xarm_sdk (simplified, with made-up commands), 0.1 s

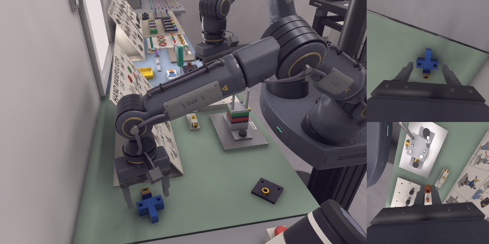R 392 -33 944, 0 0 -100, 88 48 0, 15. L 629 319 829, 0 0 -100, 97 23 0, 76. Base. Camera 587 753 1323, -10 -82 -56, -99 14 -4
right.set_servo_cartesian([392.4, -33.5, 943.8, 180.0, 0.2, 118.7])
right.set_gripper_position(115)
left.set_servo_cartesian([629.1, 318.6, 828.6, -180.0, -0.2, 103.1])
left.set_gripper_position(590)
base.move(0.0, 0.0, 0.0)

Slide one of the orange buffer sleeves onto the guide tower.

right.set_servo_cartesian([373.2, 16.4, 975.2, 180.0, 0.2, 127.2])
right.set_gripper_position(3)
left.set_servo_cartesian([629.1, 318.7, 828.6, -180.0, -0.2, 103.1])
